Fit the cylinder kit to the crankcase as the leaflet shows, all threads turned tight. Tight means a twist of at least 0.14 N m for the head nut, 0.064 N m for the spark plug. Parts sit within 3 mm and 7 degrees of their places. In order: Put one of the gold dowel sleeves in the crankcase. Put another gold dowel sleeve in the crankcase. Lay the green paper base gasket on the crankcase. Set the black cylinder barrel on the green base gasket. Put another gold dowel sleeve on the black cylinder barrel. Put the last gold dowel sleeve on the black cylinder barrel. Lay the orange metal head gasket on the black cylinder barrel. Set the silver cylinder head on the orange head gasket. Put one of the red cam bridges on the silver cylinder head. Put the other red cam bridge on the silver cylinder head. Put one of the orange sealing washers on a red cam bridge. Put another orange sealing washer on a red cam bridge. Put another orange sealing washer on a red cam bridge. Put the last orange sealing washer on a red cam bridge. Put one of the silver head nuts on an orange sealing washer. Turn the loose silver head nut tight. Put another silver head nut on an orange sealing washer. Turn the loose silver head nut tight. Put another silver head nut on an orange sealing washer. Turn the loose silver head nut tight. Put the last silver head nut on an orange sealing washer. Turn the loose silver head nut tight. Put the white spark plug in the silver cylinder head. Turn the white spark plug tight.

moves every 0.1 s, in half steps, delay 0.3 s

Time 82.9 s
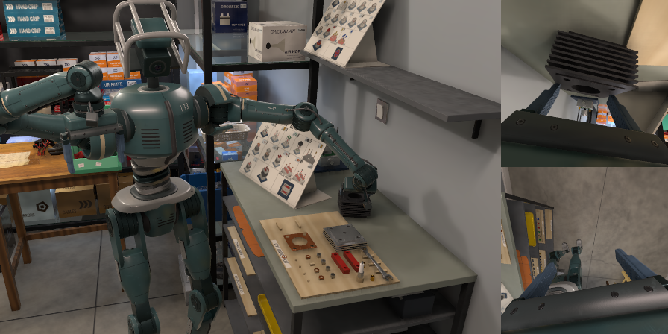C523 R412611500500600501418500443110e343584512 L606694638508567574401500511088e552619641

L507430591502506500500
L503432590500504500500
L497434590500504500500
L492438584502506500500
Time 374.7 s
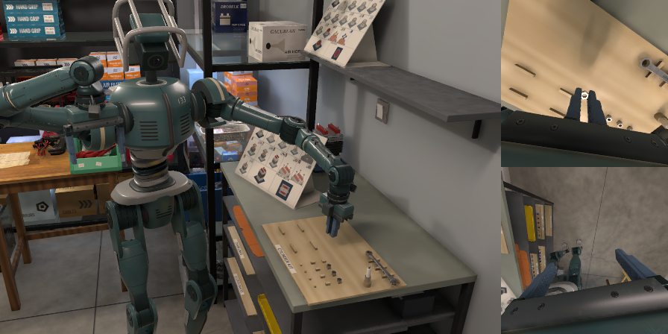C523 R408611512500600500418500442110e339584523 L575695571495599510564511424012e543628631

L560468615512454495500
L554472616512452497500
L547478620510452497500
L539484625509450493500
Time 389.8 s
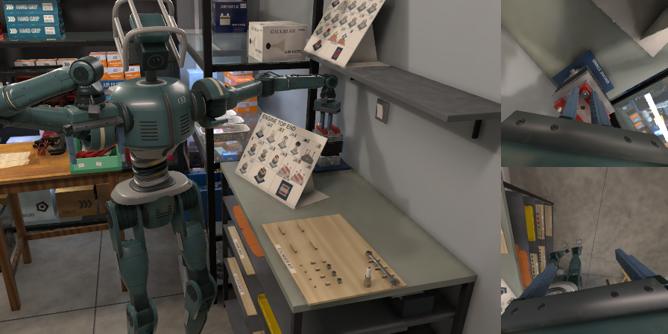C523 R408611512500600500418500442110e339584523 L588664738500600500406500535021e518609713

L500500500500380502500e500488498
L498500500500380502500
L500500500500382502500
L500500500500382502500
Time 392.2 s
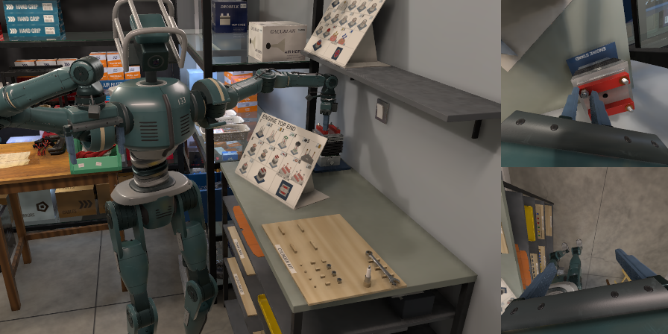C523 R408611512500600500418500442110e339584523 L588664738500600500528500596021e518605713

hold
hold
L500500500500508500500
L500500500500550498500
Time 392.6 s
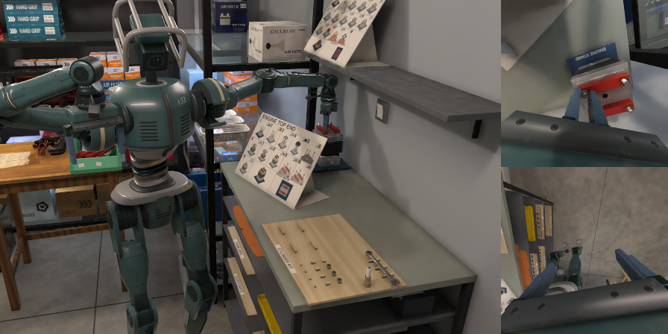C523 R408611512500600500418500442110e339584523 L588664738500600500528500596013e518605713

L500500500500592498500
L500500500500612498500
L500500500500616498500
L500500500500618498500
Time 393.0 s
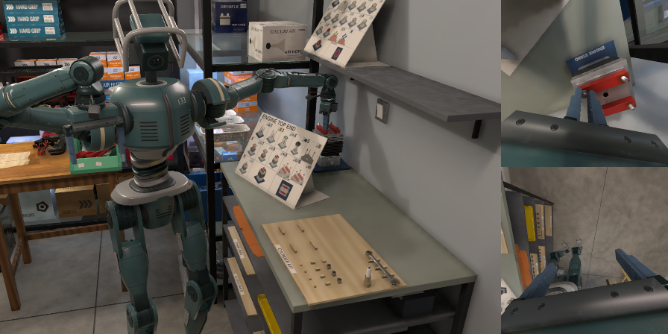C523 R408611512500600500418500442110e339584523 L588664738500600500551500586012e518605713

L500500500502618498500
L500500500500618498500
L500500500500618498500
L500500500500618498500
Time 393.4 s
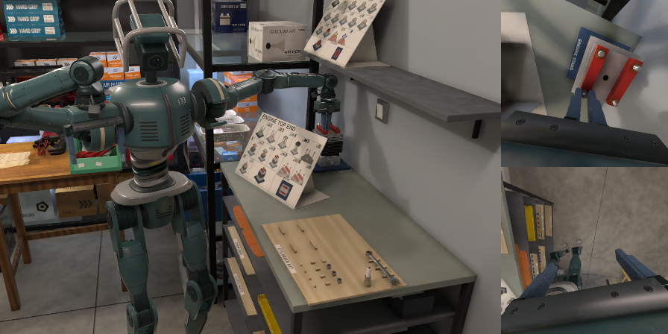C523 R408611512500600500418500442110e339584523 L588664738500600500599500517012e517606713

L500500500500618498500
L502500500500618498500
L502500500500618498500
L502500500500618498500
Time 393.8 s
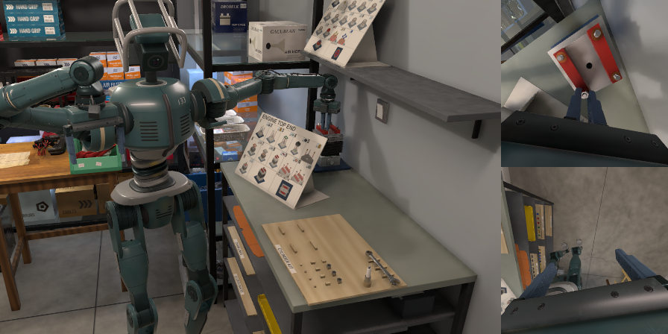C523 R408611512500600500418500442110e339584523 L588664738500600500576500436012e517607714

L502500500500618498500
L502500500500618498500
L502500500500618496500
L502500498500618496500
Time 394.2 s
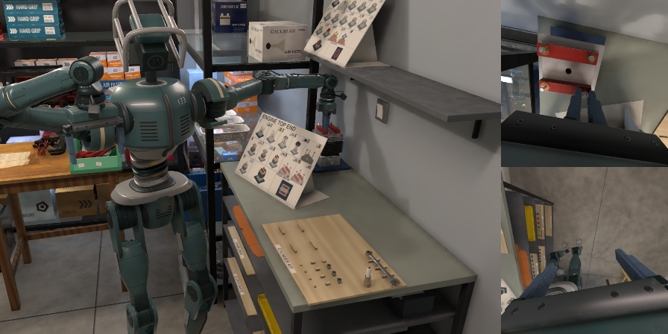C523 R408611512500600500418500442110e339584523 L588664738499600500499500400012e518608713

L502500498500616498500
L500500498500618498500
L500500498500618498500
L500500498500618498500
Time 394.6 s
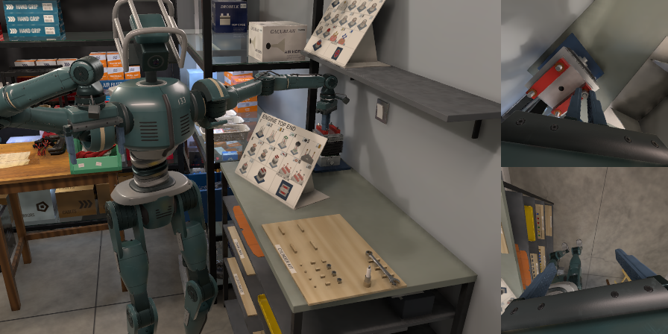C523 R408611512500600500418500442110e339584523 L588664738500600500423500436012e518608713

L500500498500618498500
L500500498500618498500
L500500498500610498500
L500500498500570500500
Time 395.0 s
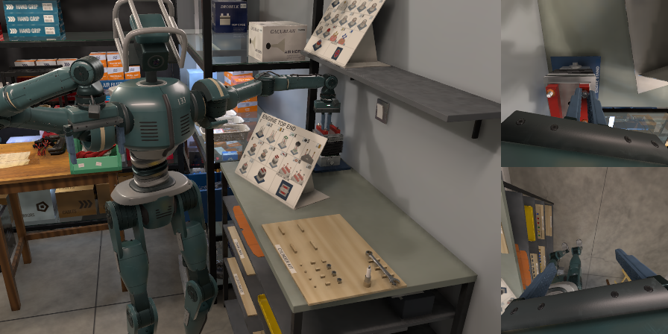C523 R408611512500600500418500442110e339584523 L588664738500600500402500518012e517609714

L500500498500526500509
hold
hold
hold
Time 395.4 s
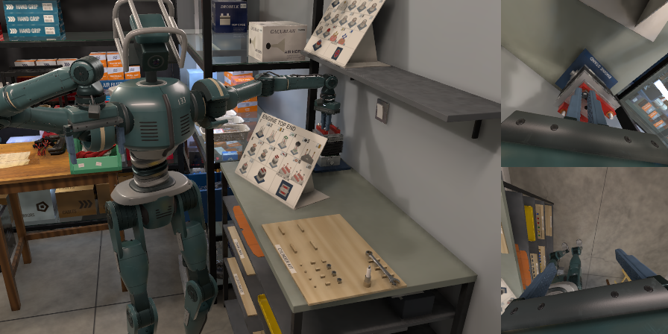C523 R408611512500600500418500442110e339584523 L588664738500600501432499573012e518609713

hold
hold
hold
hold
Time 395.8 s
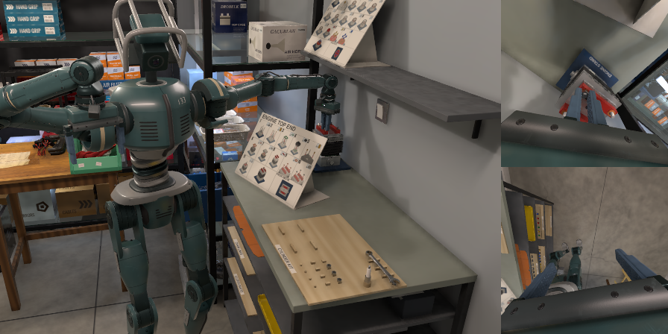C523 R408611512500600500418500442110e339584523 L588664738500600500432499573018e518609714

L498500502500490500500
L500500502500450500500
L500500500500408502500
L500500500500386502500
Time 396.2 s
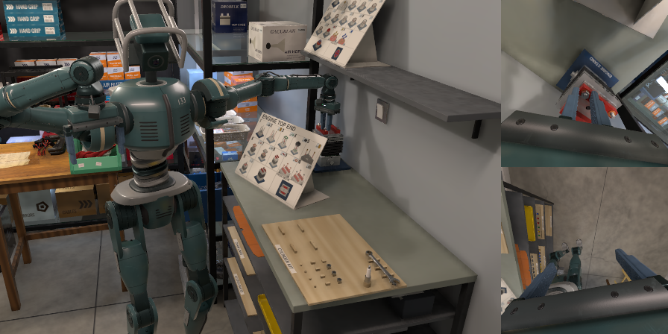C523 R408611512500600500418500442110e339584523 L588664738500600500430500571021e517609714

L500500500500382502500
L500500500500382500500
L500500500500382500500
L500500500498380502500
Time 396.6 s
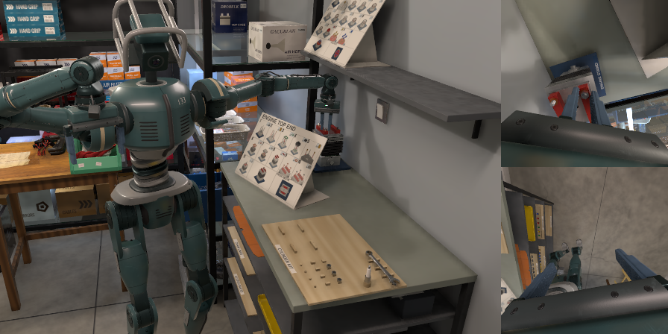C523 R408611512500600500418500442110e339584523 L588664738500600500400500503021e518609713

L500500500498380502500
L500500500500382502500
L500500500500382502500e500492500
L500500500500382502500
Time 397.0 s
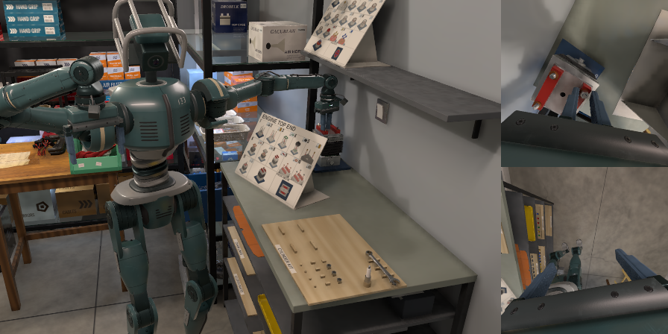C523 R408611512500600500418500442110e339584523 L588664738500600500434500424021e517609714

L500500500500382502500
L500500500500382502500
L500500500500382502500
L500500500500382502500
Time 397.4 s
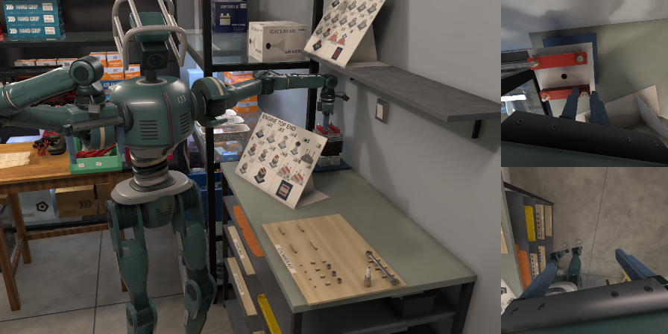C523 R408611512500600500418500442110e339584523 L588664738500600500516500401021e518607713

L500500500500380500500
L500500500500380500500
L498500500500382502500
L500500500498382502500
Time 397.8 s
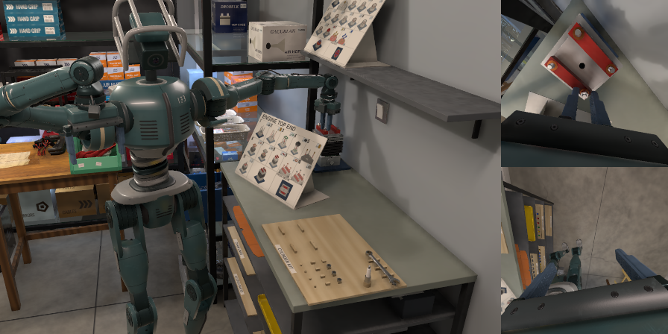C523 R408611512500600500418500442110e339584523 L588664738500600500586500450021e518607713

L500500500500382500500
L500500500500382502500
L500500500500382502500
L500500500500386500500
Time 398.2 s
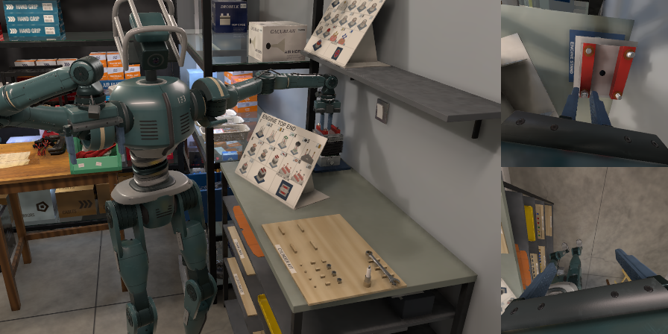C523 R408611512500600500418500442110e339584523 L588664738500600500597500524021e518607713

L500500500500398500500
L500500502500436500500
hold
L500500500500496500500
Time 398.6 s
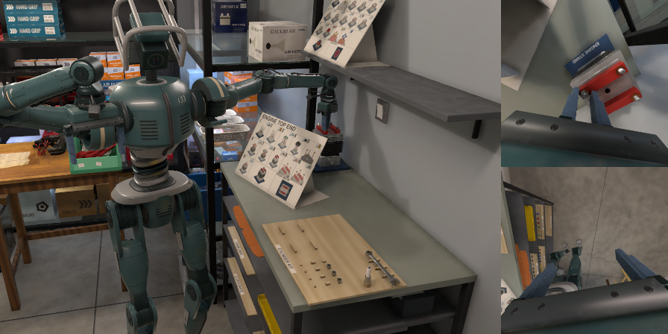C523 R408611512500600500418500442110e339584523 L588664738500600500538500592021e517606714

hold
hold
L500500500500502500488
hold
hold
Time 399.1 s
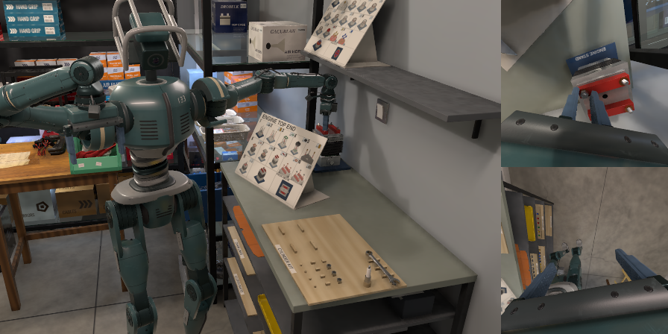C523 R408611512500600500418500442110e339584523 L588664738500600500528500596021e517606714

hold
L500500500500508500500
L500500500500548500500
L500500500500592500500
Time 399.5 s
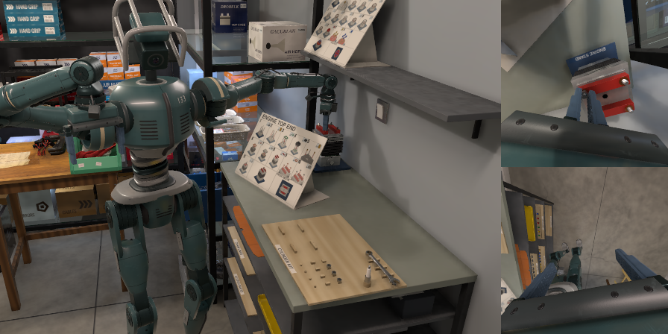C523 R408611512500600500418500442110e339584523 L588664738500600500529500596013e517606714

L500500500500612498500
L500500498500616498500
L500500498500618498500
L500500498500618498500
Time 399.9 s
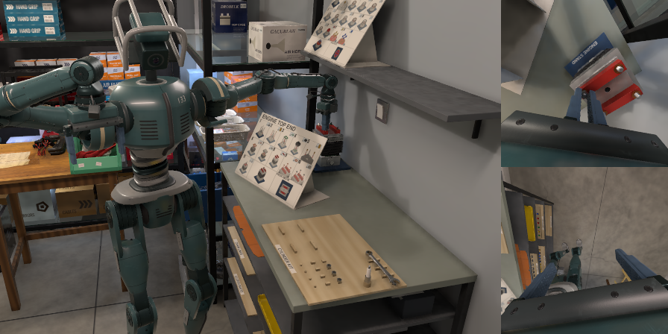C523 R408611512500600500418500442110e339584523 L588664738500600500576500566012e517606714

L500500500500618498500
L500500500500618498500
L500500498500618498500
L500500498500618498500
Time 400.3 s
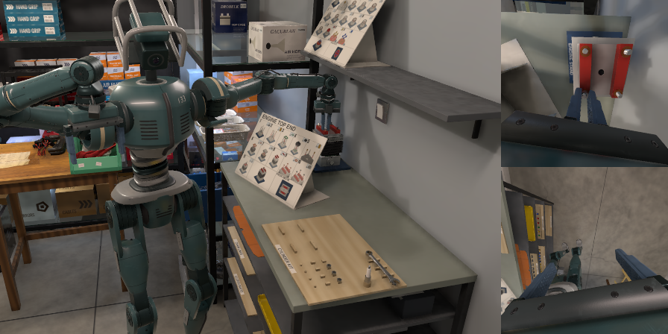C523 R408611512500600500418500442110e339584523 L588664738500600500600500495012e517607714

L500500498500618498500
L500500498500618498500
L500500498500618498500
L500500498500618498500
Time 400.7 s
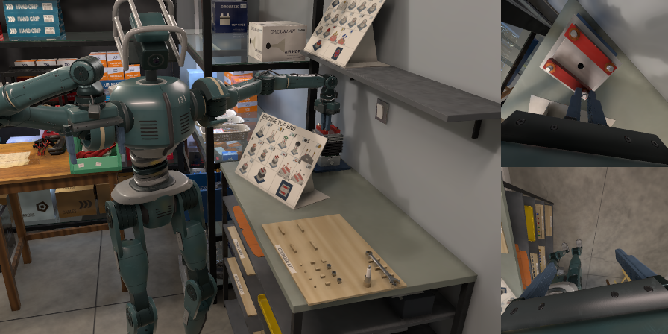C523 R408611512500600500418500442110e339584523 L588664738500600500551500414012e517608714

L500500498500618498500
L500500500500620498500
L500500500502620498500
L500500498502618498500
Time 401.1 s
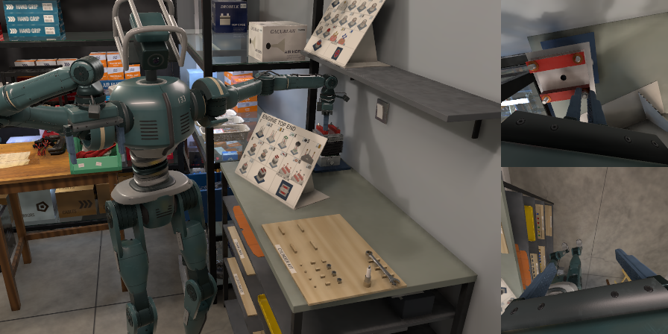C523 R408611512500600500418500442110e339584523 L588664738500600500467500406012e517608714

L500500498500616498500
L500500498500618498500
L500500498500618498500
L500500500500618498500
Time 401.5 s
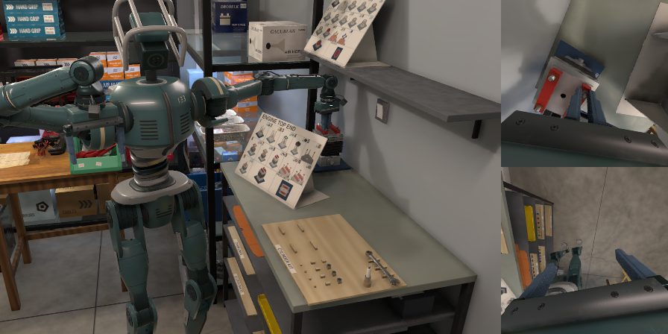C523 R408611512500600500418500442110e339584523 L588664738500600500406500465012e517609714

L500500500500618498500
L500500498500610498500
L500500498500570500500
L500500498500526500510
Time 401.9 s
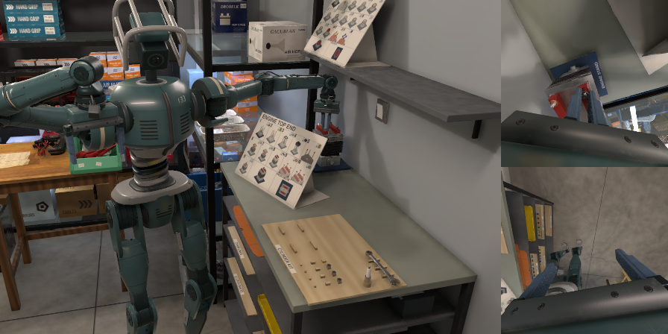C523 R408611512500600500418500442110e339584523 L588665738500600500413500550012e517609714

L500500498500504500509
hold
L500500502
L500500502500492500500
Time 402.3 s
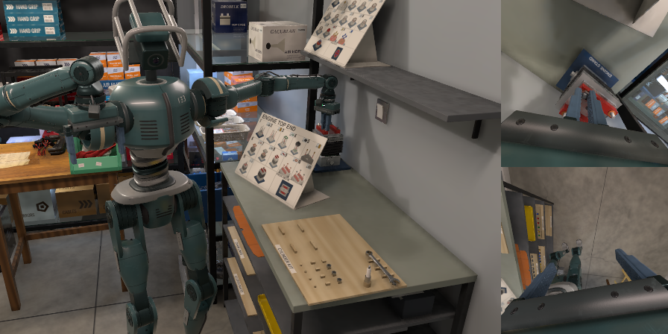C523 R408611512500600500418500442110e339584523 L588665737500600500433500574022e517609714

L500500500500450500500
L500500500500406502500
L500500502500386502500
L500500500500382502500
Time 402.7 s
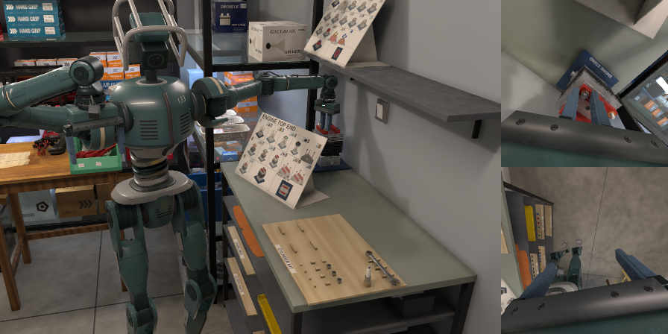C523 R408611512500600500418500442110e339584523 L588665737500600500422500563021e517609714

L500500500500382500500
L500500500500382500500
L500500500500382502500
L500500500498380502500
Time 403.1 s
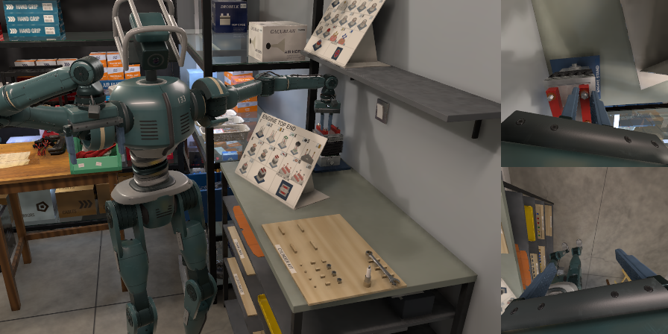C523 R408611512500600500418500442110e339584523 L588665738500600500402500483021e517609714

L500500500498380502500
L500500500500382502500
L500500500500382502500
L500500500500382502500
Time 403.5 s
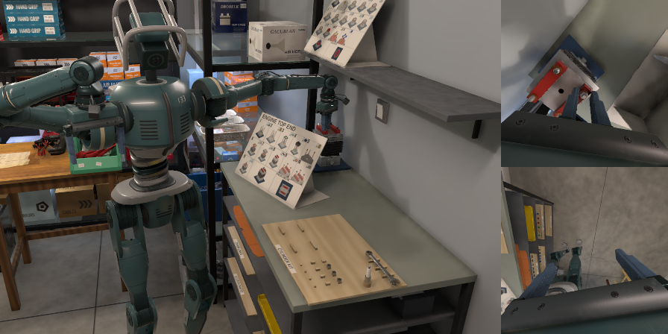C523 R408611512500600500418500442110e339584523 L588665738500600500451500413021e517609714

L500500500500382502500e500492498
L500500500500382502500
L500500500500382500500
L500500500500382500500
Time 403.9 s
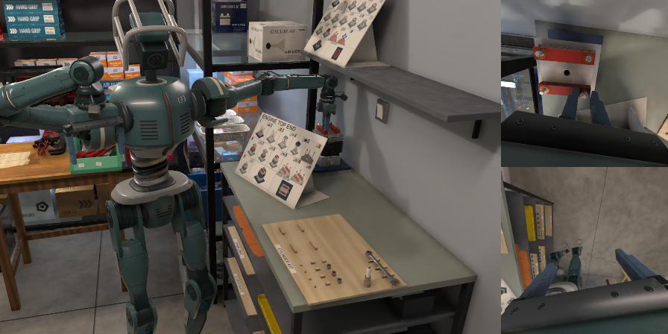C523 R408611512500600500418500442110e339584523 L588665738499600500536500407021e518608713

L498500500500380502500
L500500500498380502500
L500500500500382502500
L500500500500382502500
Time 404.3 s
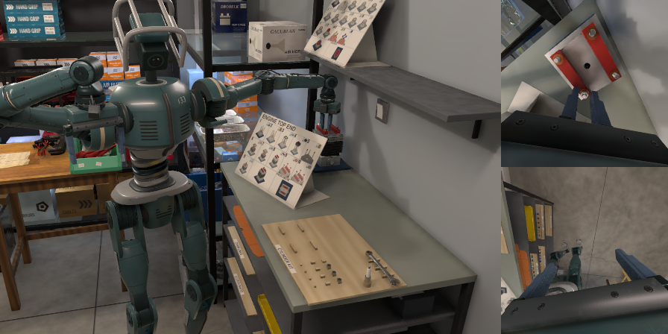C523 R408611512500600500418500442110e339584523 L588665738500600500595500468021e517607714

L500500500500382500500
L500500500500382500500
L500500500500386502500
L500500500500398502500
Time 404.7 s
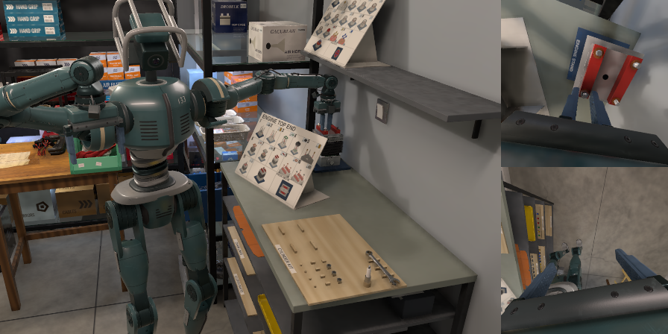C523 R408611512500600500418500442110e339584523 L588664738500600500585500553021e517606713

L500500500500436500500
hold
hold
hold
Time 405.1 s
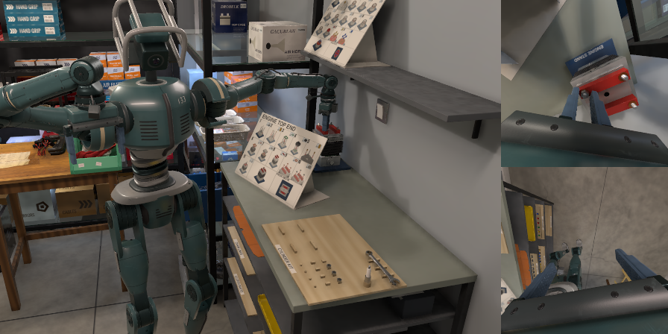C523 R408611512500600500418500442110e339584523 L588664738500600500532500595021e517606713

L500500500500500500485
hold
hold
L500500500
L500500500500508500500
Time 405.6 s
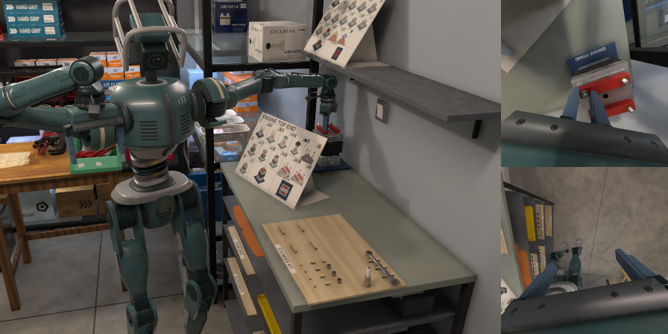C523 R408611512500600500418500442110e339584523 L588664738500600501530499595013e517606714

L500502500500546500500
L500502500500586500500
L500502500500604500500
L500502500500608498500
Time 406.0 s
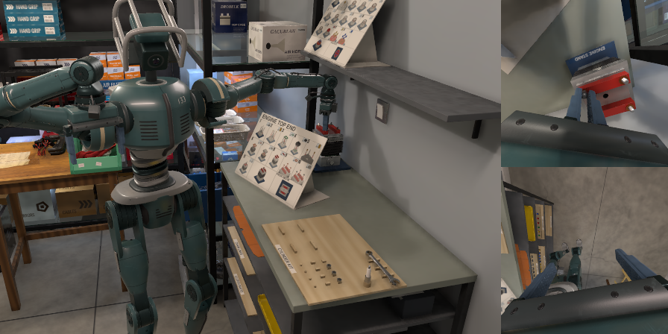C523 R408611512500600500418500442110e339584523 L588664738500600500543500590012e517606713

L500502500500608498500
L500502500500608498500
L500502500500608498500
L500502500500610498500
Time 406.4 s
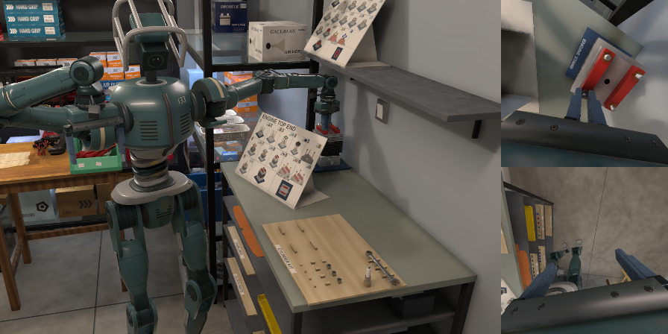C523 R408611512500600500418500442110e339584523 L588665738500600500594500533012e517607713

L500500500500610498500
L500500500500608498500
L500500500500608498500
L500500500500608498500
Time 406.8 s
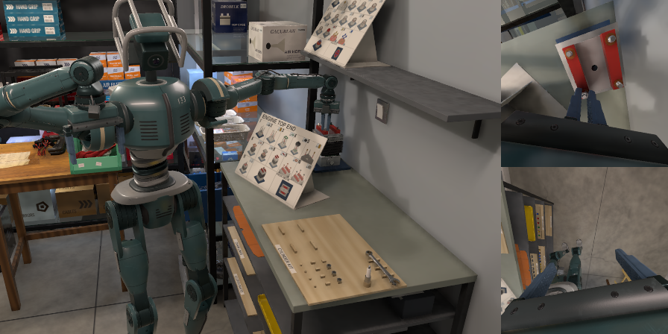C523 R408611512500600500418500442110e339584523 L588665738500600500589500455012e517607713

L500500500500608498500
L500500500500608498500
L500500500500608498500
L500500500500606498500
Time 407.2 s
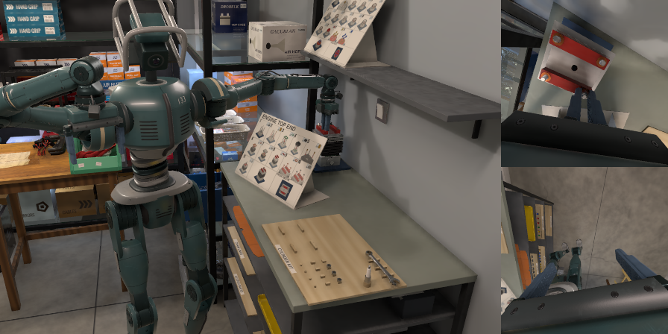C523 R408611512500600500418500442110e339584523 L588665738500600500530500404012e518608713

L500500500500586498500
L500500500500566498500
L500500500500558498500
L500500500500554500500
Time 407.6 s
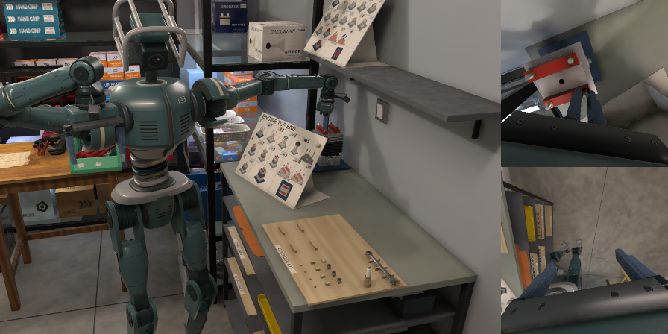C523 R408611512500600500418500442110e339584523 L588665738500600500458500409012e518608714

L500500500500540500500
L500500500500496500500
hold
hold
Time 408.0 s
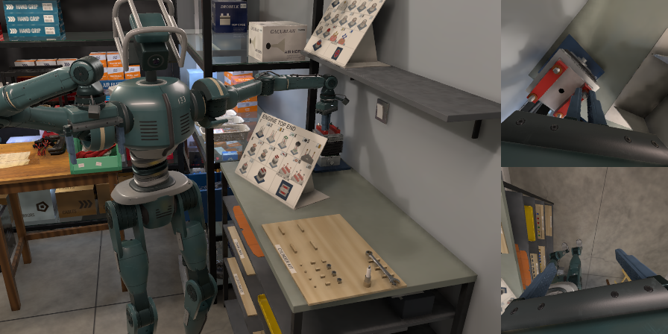C523 R408611512500600500418500442110e339584523 L588665738500600500428500430012e517609714

hold
hold
L500500500500510500500
L500500500500522500500
L500500500500528500500
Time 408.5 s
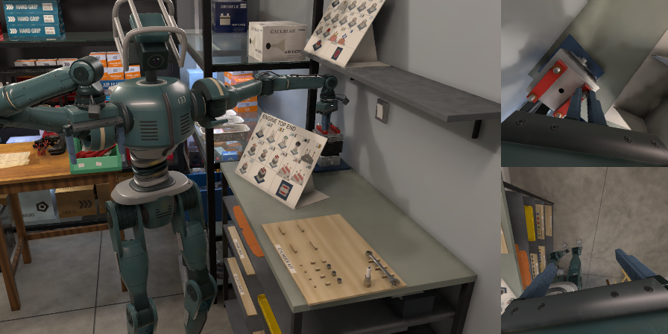C523 R408611512500600500418500442110e339584523 L588665738500600500434500425012e517609714

L500500500500526500500
L500500500500518500500
hold
hold
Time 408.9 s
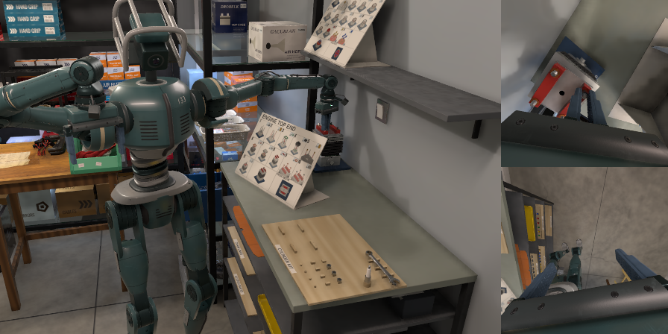C523 R408611512500600500418500442110e339584523 L588665738500600500422500437012e517609714

L500500500500520500500
L500500500500540498500
L500500500500550498500
L500500500500550500500
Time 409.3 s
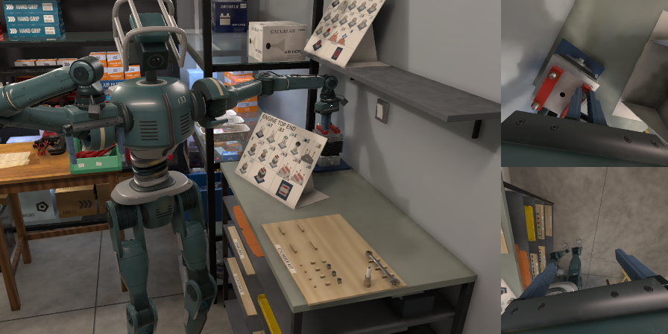C523 R408611512500600500418500442110e339584523 L588665738500600500417500444012e517609714

L500500500500550500500
L500500500500550498500
L500500500500550498500
L500500500500550500500
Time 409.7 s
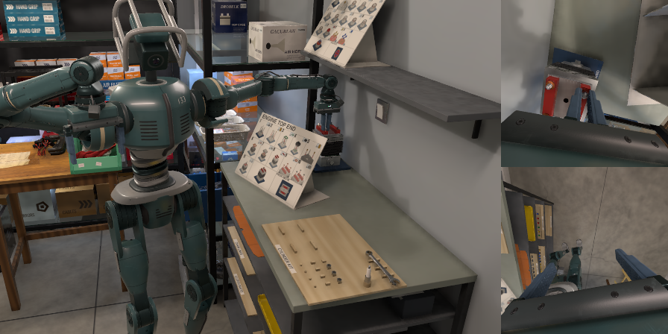C523 R408611512500600500418500442110e339584523 L588665738500600500402500478012e517609714

L500500500500550500500
L500500500500550498500
L500500500500550498500
L500500500500550498500
